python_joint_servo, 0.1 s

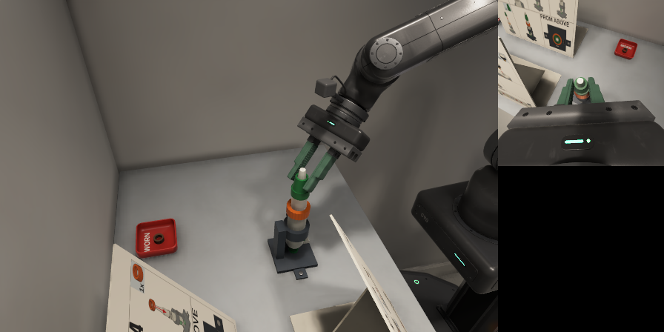R joints 7 14 101 42 33 119, 536 -27 211, 63 29 -72, 42 -91 0, 27. Torso joints 481. Camera 752 417 652, -20 -74 -65, -97 26 0
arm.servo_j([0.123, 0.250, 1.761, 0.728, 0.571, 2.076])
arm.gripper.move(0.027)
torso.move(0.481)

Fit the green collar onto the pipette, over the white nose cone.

arm.servo_j([0.128, 0.252, 1.761, 0.746, 0.571, 2.058])
arm.gripper.move(0.059)
